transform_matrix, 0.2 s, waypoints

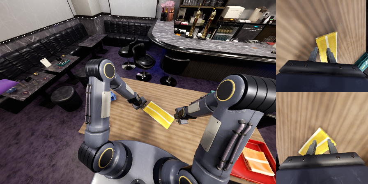R 431 -202 130, 30 1 -95, -90 -32 -29, 38. L 481 79 111, 33 -30 -90, 64 -63 44, 31. Base. Camera 48 18 823, 63 16 -76, 25 -97 0
right matrix: 0.305 -0.905 0.298 0.431 -0.949 -0.315 0.014 -0.202 0.081 -0.287 -0.955 0.130; gripper: 0.038
left matrix: 0.695 0.639 0.328 0.481 0.718 -0.629 -0.297 0.079 0.017 0.443 -0.897 0.111; gripper: 0.031
base: 0.000 0.000 0.000

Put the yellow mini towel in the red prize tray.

right matrix: 0.445 -0.857 0.260 0.440 -0.890 -0.456 0.021 -0.204 0.100 -0.240 -0.965 0.132; gripper: 0.041
left matrix: 0.720 0.614 0.323 0.479 0.692 -0.671 -0.266 0.079 0.053 0.415 -0.908 0.111
